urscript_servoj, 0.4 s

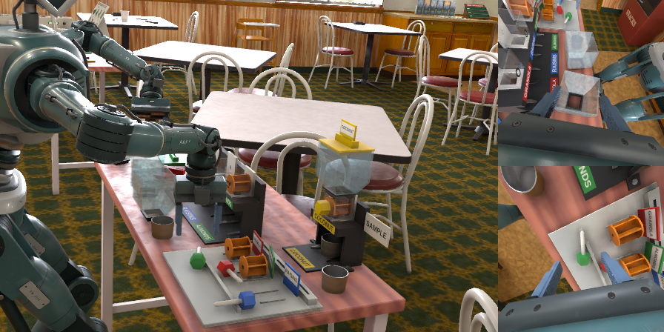R joints 87 83 -102 122 82 -78 -38, 345 -364 92, 0 0 -100, 98 -21 0, 73. L joints 101 60 -115 118 -48 49 -71, 351 113 168, -19 -69 -70, -96 27 0, 73. Torso joints 349. Base. Camera -77 -1553 667, 39 87 -31, 92 -38 8
servoj([1.5159, 1.4478, -1.7761, 2.1215, 1.4239, -1.3567, -0.6706]) # right
rq_move(87) # right
servoj([1.7650, 1.0425, -2.0110, 2.0628, -0.8370, 0.8584, -1.2316]) # left
rq_move(87) # left
set_torso([0.349])
set_base([0.000, 0.000, 0.0000])

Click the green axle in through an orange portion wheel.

servoj([1.4863, 1.4989, -1.7822, 2.0834, 1.4158, -1.3207, -0.6017]) # right
set_base([0.000, 0.000, -0.0001])
